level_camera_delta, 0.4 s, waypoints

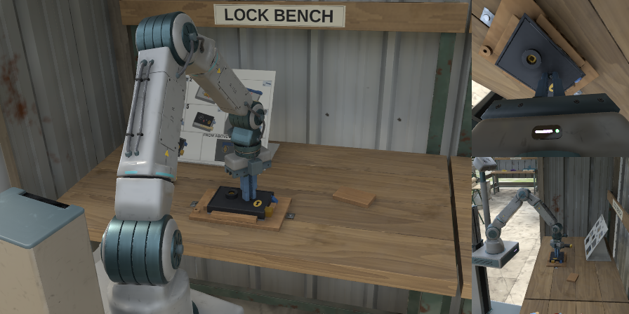R 2 704 1207, -1 100 -1, 86 1 50, 9. Base. Camera 754, -2 44 90, 100 5 0

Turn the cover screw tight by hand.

R500499500500519499491 B500500500
